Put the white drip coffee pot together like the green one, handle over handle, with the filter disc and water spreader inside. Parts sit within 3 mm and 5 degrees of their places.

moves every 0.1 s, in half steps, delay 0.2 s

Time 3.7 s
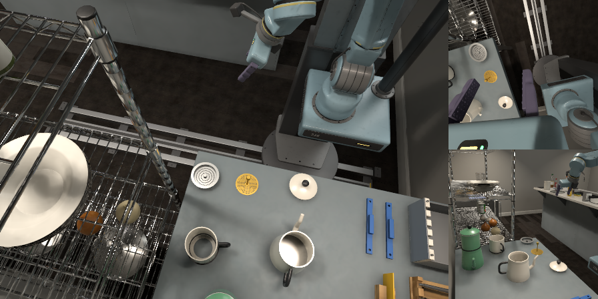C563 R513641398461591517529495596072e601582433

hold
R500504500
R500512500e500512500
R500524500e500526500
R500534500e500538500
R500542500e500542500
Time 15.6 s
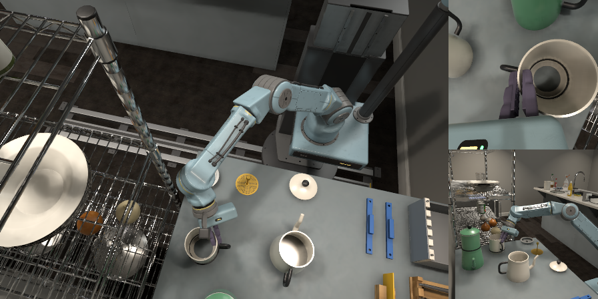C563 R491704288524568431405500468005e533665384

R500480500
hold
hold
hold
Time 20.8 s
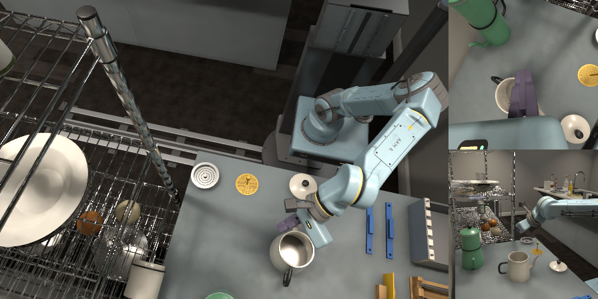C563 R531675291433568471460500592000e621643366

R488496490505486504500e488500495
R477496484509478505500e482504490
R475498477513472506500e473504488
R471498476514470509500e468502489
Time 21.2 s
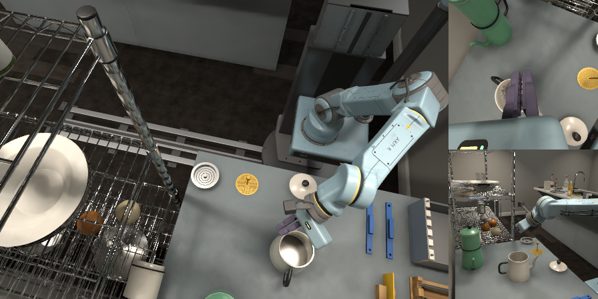C563 R529674290434567468453497588015e619643365

R471498476512468507500e466502490
R469500474512466507500e465504489
R469500474512468510500e463506488
R468504476512468510500e462506489
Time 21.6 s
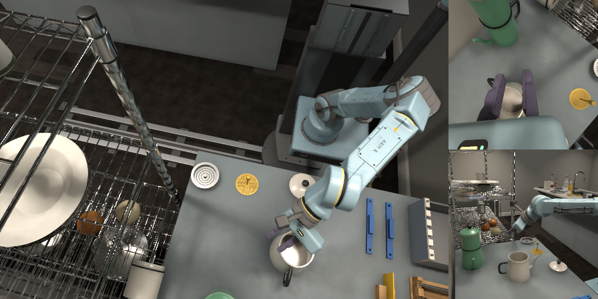C563 R523674284438568460435485574027e611644362

R467506477511468509500e458504494
R464510478509468511500
R463512479507468514500
R459514481507468516500
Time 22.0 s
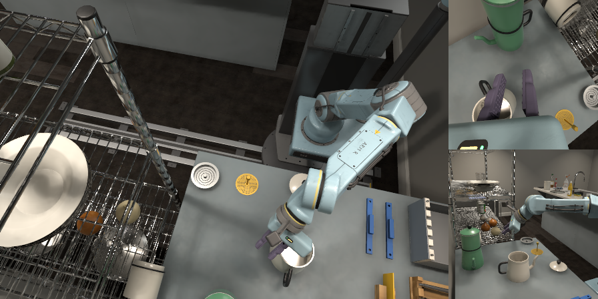C563 R516675279444567452421473555027e602645360

R456516481507468516500
R453518481506468518500
R448518485505470519500
R441520487503472521500
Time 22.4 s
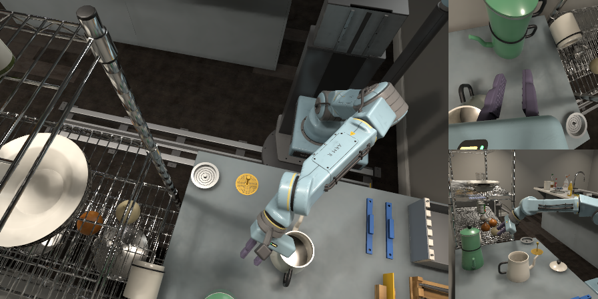C563 R508678275448564444415462536027e593646360

R437524488501474524500
R431526492501476527500
R424526497501480530500
R417528503501486533500
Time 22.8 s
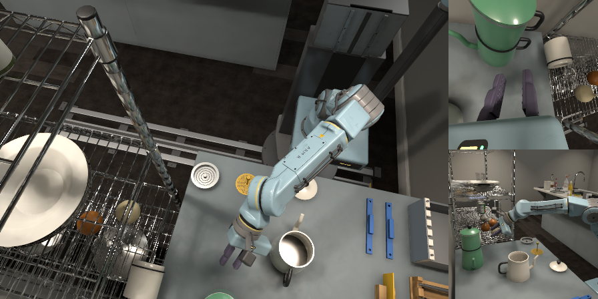C563 R493683272451556434418445515027e576650361

R410530508502490535500
R406532515503494534500
R407534524504500532500
R409540531506506531500
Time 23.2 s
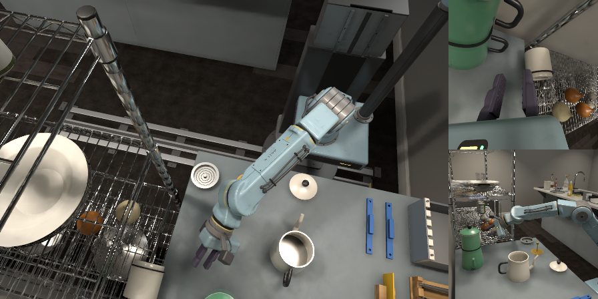C563 R474690272445545429433426506027e560656363

R412544533507508529500
R416544534509510526500
R426540532508510522500
R451530521506508515500
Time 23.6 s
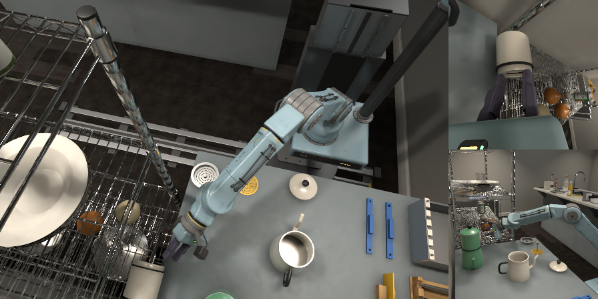C563 R456698278434535433449414505027e547661368

R467518517505506509500
R488508505
hold
hold
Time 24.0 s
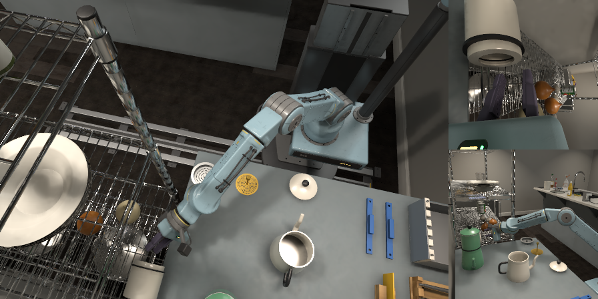C563 R444705284426530440461408503027e538669370

hold
R492500485
R483500473499502502500
R484506466
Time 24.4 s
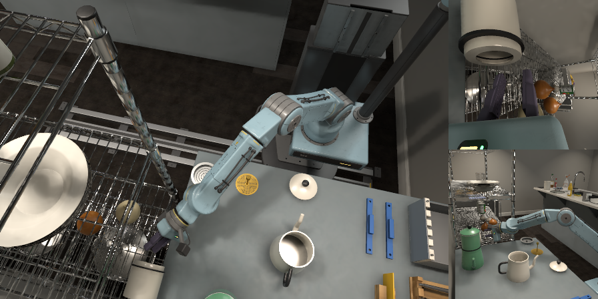C563 R443705284426530440461408504027e538669370

R485504472
R488508477
R490506481
R493504489
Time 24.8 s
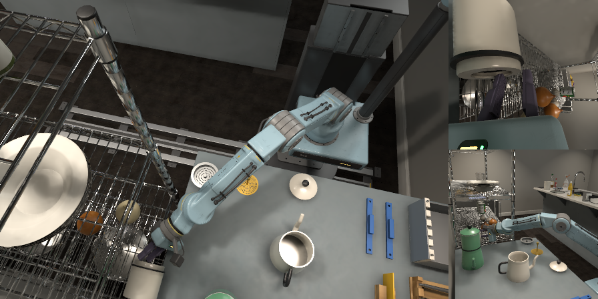C563 R440706277425529440461408504027e541678358

hold
hold
hold
hold
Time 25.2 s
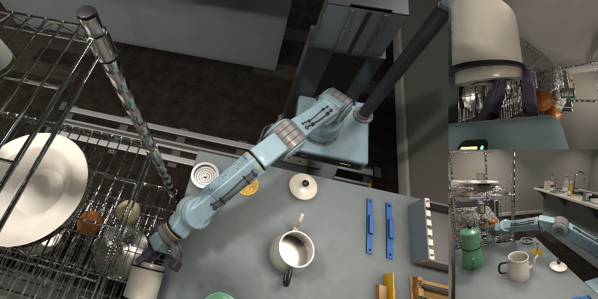C563 R439706275425529440461408504027e541680355

R500500500498500499473
hold
R500500500500500500500
hold
R500500500
hold
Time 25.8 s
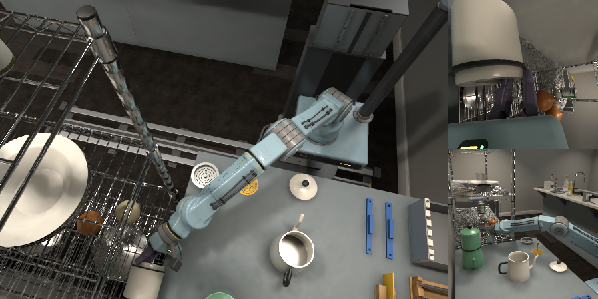C563 R439706275425529440461408505015e541680356

hold
hold
R502492501
R503480500
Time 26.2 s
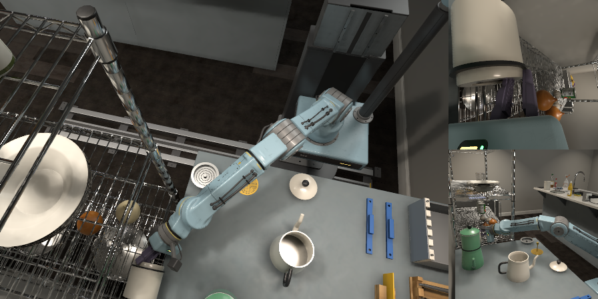C563 R439706275425529440461408505014e541680356

R506466500
R506460500
R506456500
R507454498
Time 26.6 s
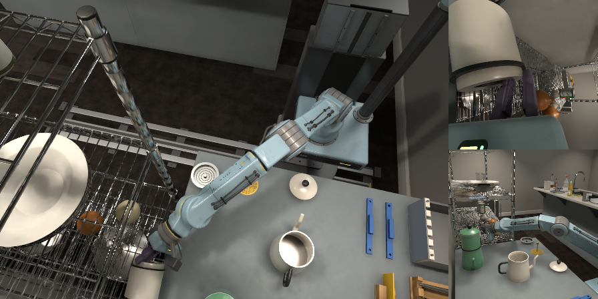C563 R440703275426529440461408504014e543679354

R506460500
R503466500
R501482498
hold
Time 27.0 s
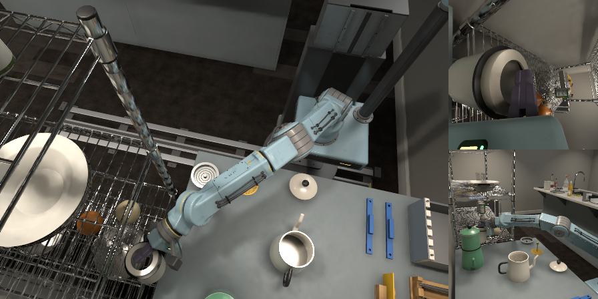C563 R441692275425529440461408505000e547678352

hold
hold
hold
hold
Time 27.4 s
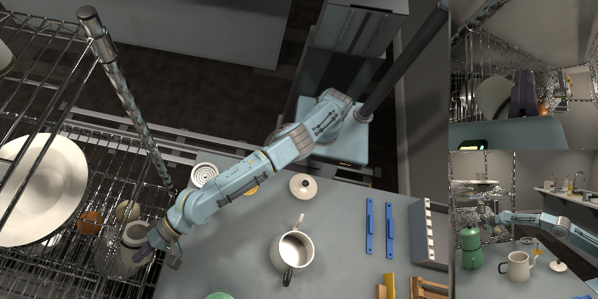C563 R441691275426529440461408504000e547678352

hold
hold
hold
hold
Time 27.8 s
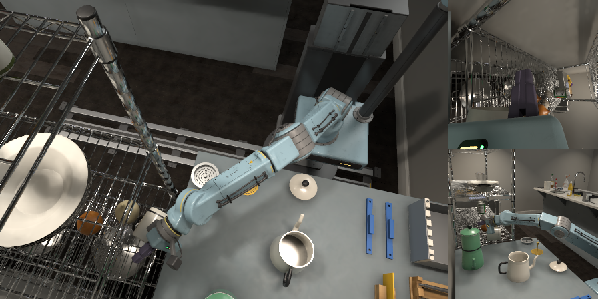C563 R441691275426529440461408504000e547678352

hold
hold
hold
hold
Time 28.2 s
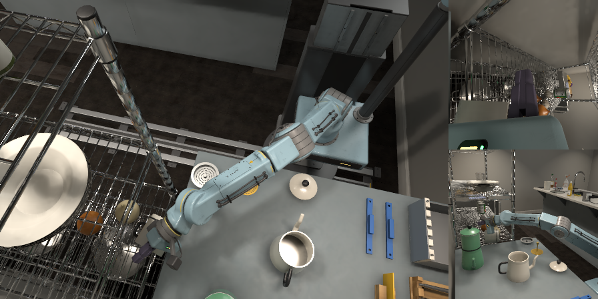C563 R441691275426529440461408504000e547678352

R508498515497504495513
R517494533493508489500
R527490552490512481500
R533498564487516476500
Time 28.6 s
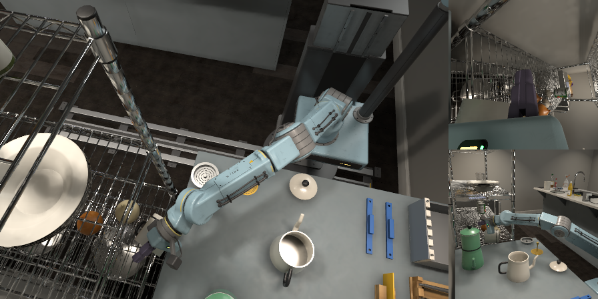C563 R442690277425530441459409507004e550673353

R535500571485518474500
R536504569485520474500
R533510564486520473500
R529514559485520472500
